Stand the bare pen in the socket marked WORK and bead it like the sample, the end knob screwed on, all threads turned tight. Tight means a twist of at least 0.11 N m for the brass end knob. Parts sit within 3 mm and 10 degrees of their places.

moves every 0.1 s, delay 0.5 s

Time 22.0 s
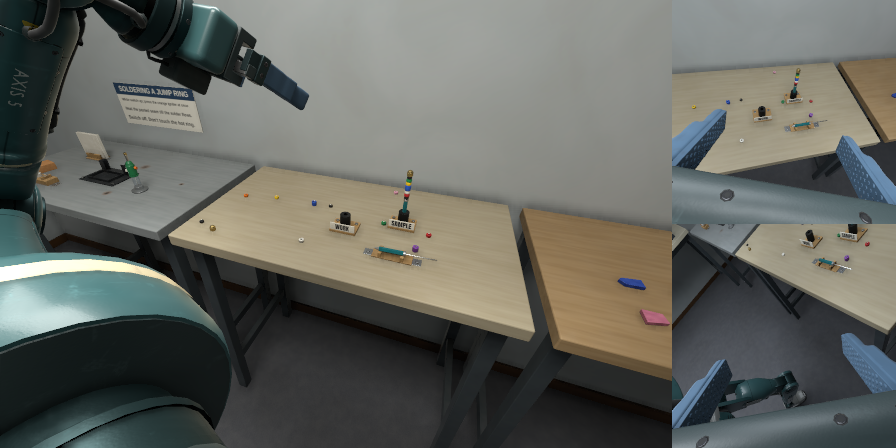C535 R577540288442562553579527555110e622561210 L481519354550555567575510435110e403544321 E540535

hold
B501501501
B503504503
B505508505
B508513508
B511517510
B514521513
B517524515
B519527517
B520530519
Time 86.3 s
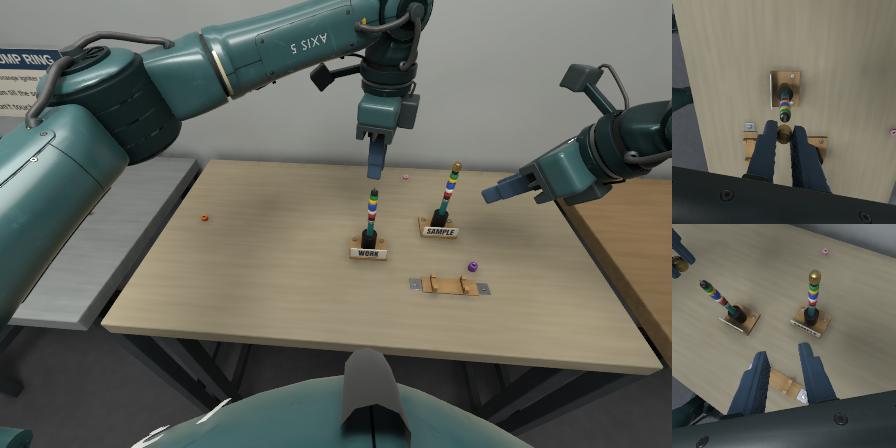C545 R560568335464579550581500558030e632533254 L521570346500600500532500595015e452529317 E505545

L499505500
L498510500
L496513500
L496514499
L498512500
L500510500
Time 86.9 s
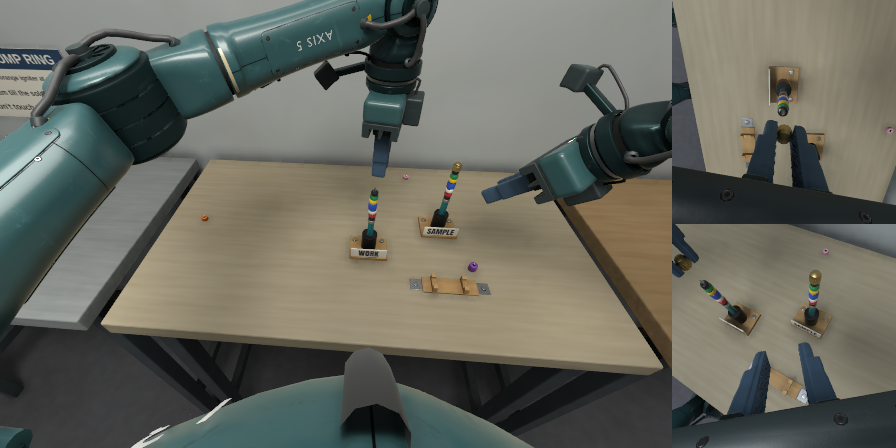C545 R560568335464579550581500558030e632533254 L521570347500600500531500595015e453529317 E505545

L500507500
L500505500
hold
hold
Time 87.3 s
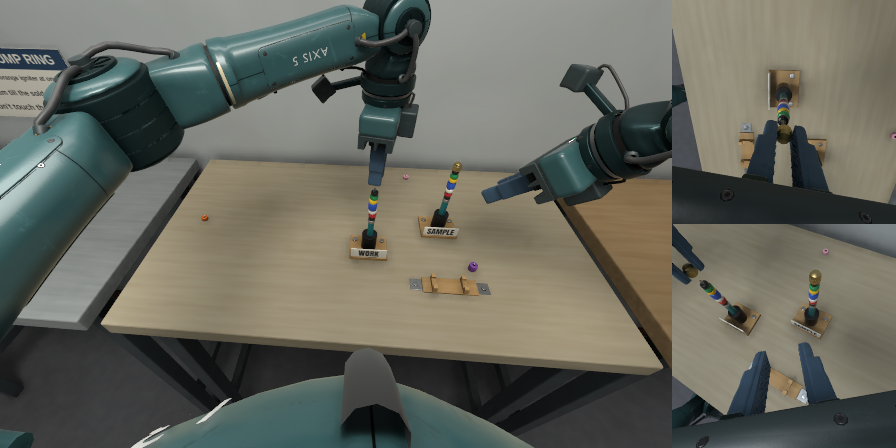C545 R560568335464579550581500558030e632533254 L520575346500600500531500595015e451532317 E505545

hold
L500502500
L500503500500502500500
L500503500500513500500
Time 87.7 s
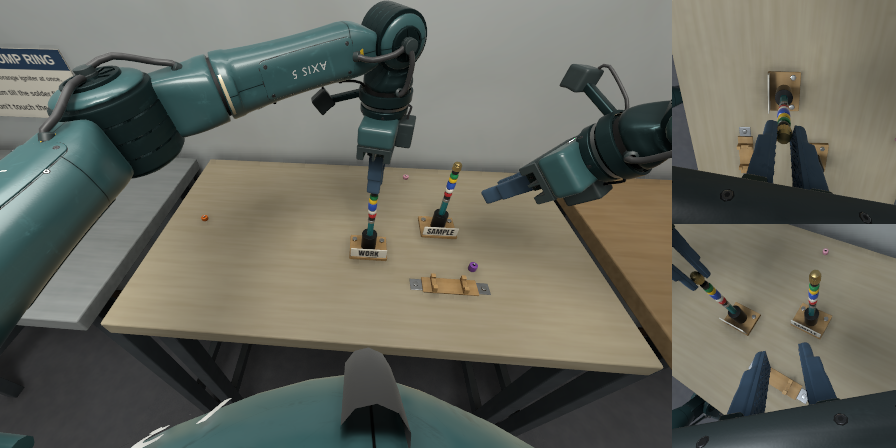C545 R560568335464579550581500558030e632533254 L520578346500600500531500595015e451533317 E505545

L500502500500527500500
L500502500500541500500
L500502500500551500500
L500502500500555500500
L500502500500556500500
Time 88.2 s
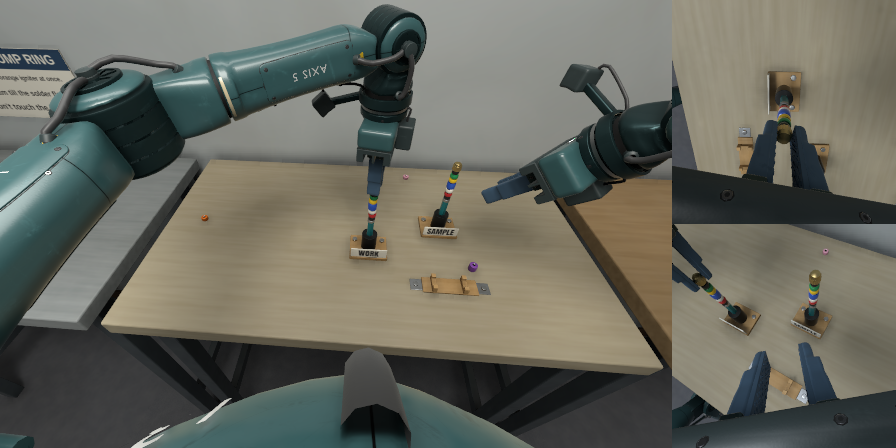C545 R560568335464579550581500558030e632533254 L520578346500600500534500594015e451534317 E505545

L500502500500556500500
L500502500500557500500
L500502500500556500500
L500502500500556500500
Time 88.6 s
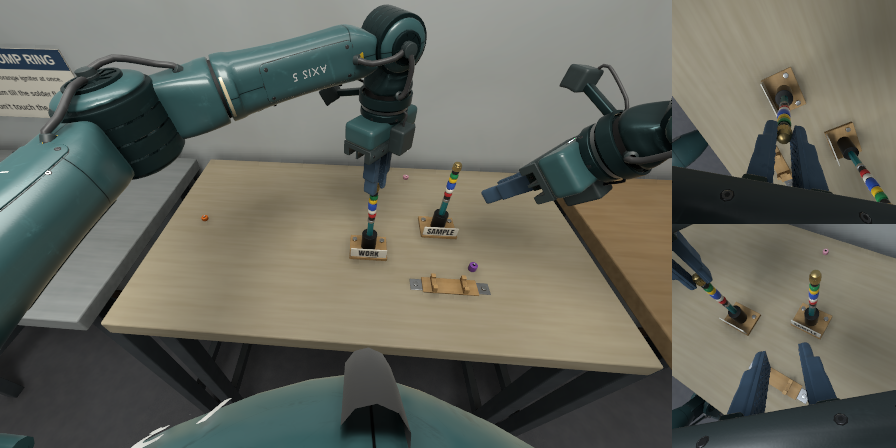C545 R560568335464579550581500558030e632533254 L520579347500600500583500556015e451533317 E505545

L500502500499556500500
L500502499499556500500
L500502499500557500500
L500502499500556500500
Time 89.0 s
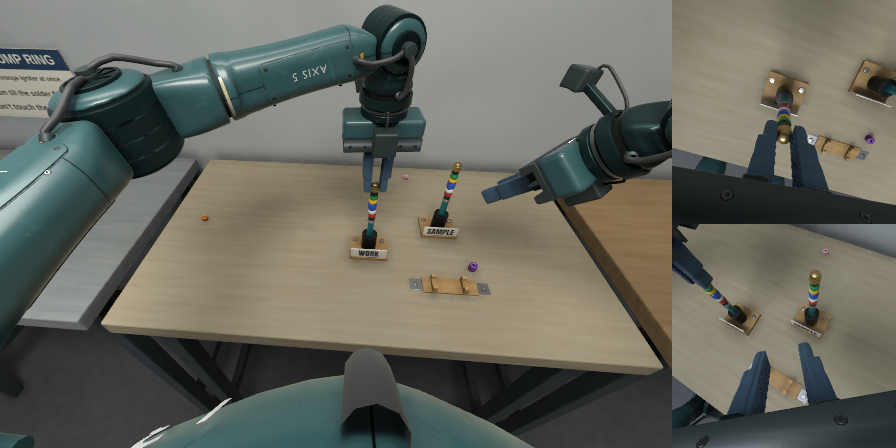C545 R560568335464579550581500558030e632533255 L520579347500600500598500478015e450533317 E505545

L500502500499556500500
L500502500499556500500
L500502500500556500500
L500502499500556500500
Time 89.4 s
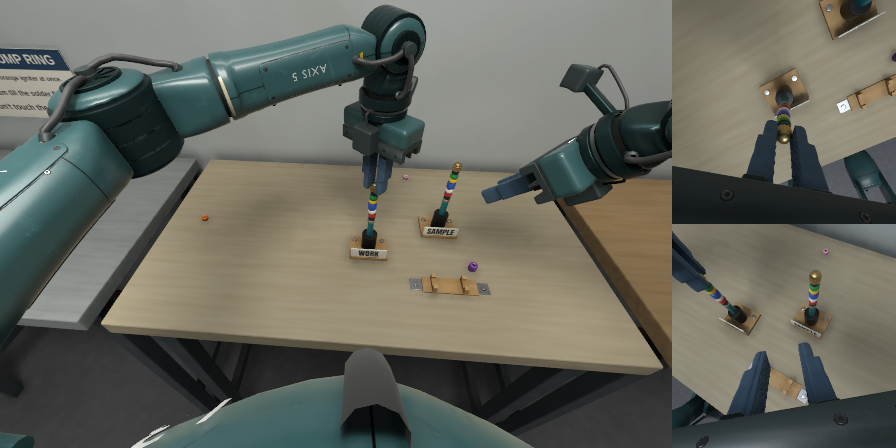C545 R560568335464579550581500558030e632533254 L520579346500600500551500414015e450533317 E505545

L500502500500557500500
L500502500500557500500
L500501500500556501500
L500501500500556501500
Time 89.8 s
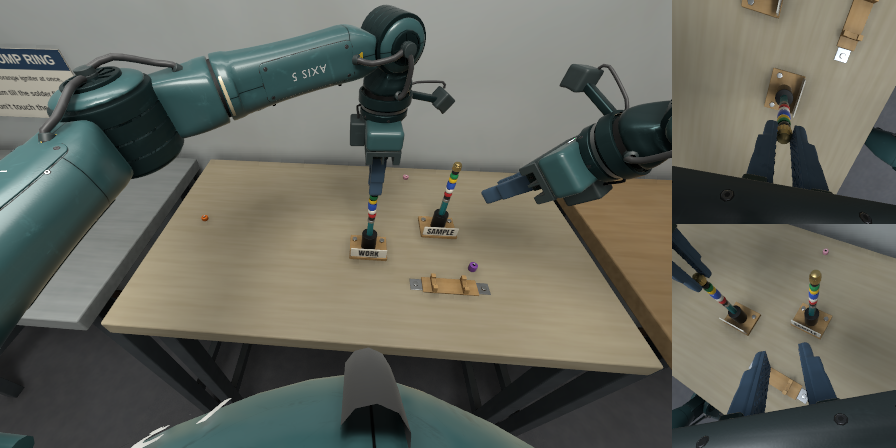C545 R560568335464579550581500558030e632533254 L520579346501600500473500404015e450533317 E505545

L500502500500556500500
L499501500500556500500
L499501500500555500500
L500501500500554501500
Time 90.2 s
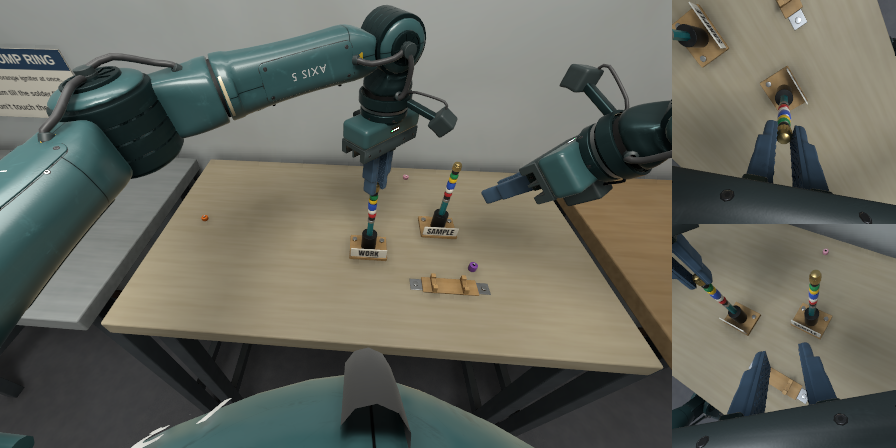C545 R560568335464579550581500558030e632533254 L520579346501600500411500455015e451533317 E505545

L500501500500546501500
L500501500500536501500
L499501500500521500500
hold
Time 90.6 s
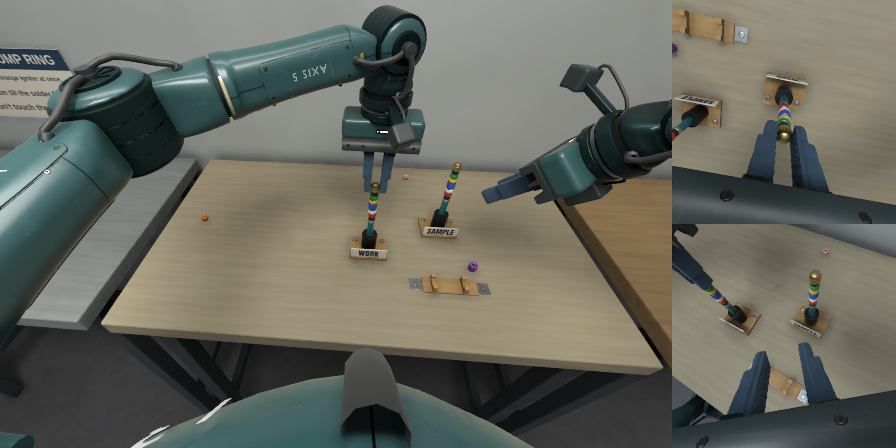C545 R560568335464579550581500558030e632533254 L520579346500600500406500534015e450533317 E505545

hold
hold
L500501500500500501510
L500501500500500501508
